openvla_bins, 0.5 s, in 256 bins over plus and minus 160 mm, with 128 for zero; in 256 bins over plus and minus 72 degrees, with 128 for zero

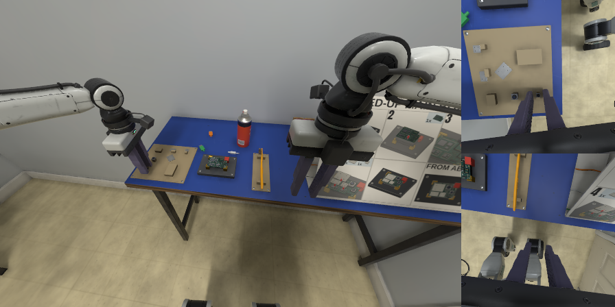R 168 84 371, -1 76 65, 99 9 -9, 30. L -292 47 555, 0 71 71, -4 71 -71, 21. Base. Head 2 45. Camera 1253, 0 -71 -71

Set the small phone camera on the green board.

128 128 128 128 128 128 59 128 128 128 128 128 128 30 128 128 128 128 128
